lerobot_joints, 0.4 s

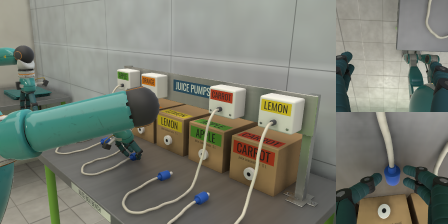R joints 121 64 -91 120 67 -65 -4, 547 -93 27, 48 14 -87, -11 99 10, 35, tips 0 -25 144, 12 26 146, -12 27 145. L joints 102 111 -48 136 -59 96 -34, 321 309 140, 0 1 -100, 0 -100 -1, 126, tips 0 75 145, 12 -74 147, -12 -74 147. Torso joints 379. Base. Camera -28 -938 469, 64 72 -27, 75 -66 1
{"right_j1.pos": 120.8, "right_j2.pos": 64.4, "right_j3.pos": -90.9, "right_j4.pos": 119.8, "right_j5.pos": 67.0, "right_j6.pos": -64.8, "right_j7.pos": -4.3, "right_grip.pos": 28, "right_thumb_x.pos": 0.0, "right_thumb_y.pos": -25.4, "right_thumb_z.pos": 143.9, "right_index_x.pos": 11.5, "right_index_y.pos": 26.4, "right_index_z.pos": 145.7, "right_middle_x.pos": -11.5, "right_middle_y.pos": 26.5, "right_middle_z.pos": 145.4, "left_j1.pos": 102.1, "left_j2.pos": 110.7, "left_j3.pos": -47.8, "left_j4.pos": 136.4, "left_j5.pos": -59.2, "left_j6.pos": 96.3, "left_j7.pos": -33.5, "left_grip.pos": 100, "left_thumb_x.pos": 0.0, "left_thumb_y.pos": 75.1, "left_thumb_z.pos": 145.4, "left_index_x.pos": 11.5, "left_index_y.pos": -74.1, "left_index_z.pos": 146.5, "left_middle_x.pos": -11.5, "left_middle_y.pos": -74.1, "left_middle_z.pos": 146.5, "t1.pos": 378.6, "forward.pos": 0.0, "left.pos": 0.0, "turn_left.pos": 0.0}

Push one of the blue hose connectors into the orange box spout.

{"right_j1.pos": 120.2, "right_j2.pos": 63.8, "right_j3.pos": -91.1, "right_j4.pos": 119.1, "right_j5.pos": 66.1, "right_j6.pos": -64.3, "right_j7.pos": -4.1, "right_grip.pos": 33, "right_thumb_x.pos": 0.0, "right_thumb_y.pos": -28.4, "right_thumb_z.pos": 145.8, "right_index_x.pos": 11.5, "right_index_y.pos": 28.0, "right_index_z.pos": 146.6, "right_middle_x.pos": -11.5, "right_middle_y.pos": 27.5, "right_middle_z.pos": 146.8, "left_j1.pos": 102.1, "left_j2.pos": 110.8, "left_j3.pos": -47.8, "left_j4.pos": 136.4, "left_j5.pos": -59.2, "left_j6.pos": 96.2, "left_j7.pos": -33.6, "left_grip.pos": 100, "left_thumb_x.pos": 0.0, "left_thumb_y.pos": 75.1, "left_thumb_z.pos": 145.4, "left_index_x.pos": 11.5, "left_index_y.pos": -74.1, "left_index_z.pos": 146.5, "left_middle_x.pos": -11.5, "left_middle_y.pos": -74.1, "left_middle_z.pos": 146.5, "t1.pos": 378.7, "forward.pos": -0.1, "left.pos": -0.1, "turn_left.pos": 0.0}
